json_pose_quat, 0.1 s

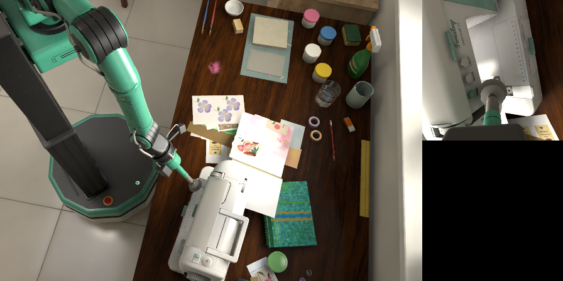R 179 -538 964, 27 -52 -81, -36 72 -59, 40. Camera -43 -806 2123, 28 29 -92, 82 -57 7
{"arm": {"position": [0.179, -0.538, 0.964], "rotation": [0.076, -0.219, 0.925, -0.301], "gripper": 0.040}}

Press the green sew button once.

{"arm": {"position": [0.186, -0.548, 0.962], "rotation": [0.072, -0.216, 0.925, -0.303]}}
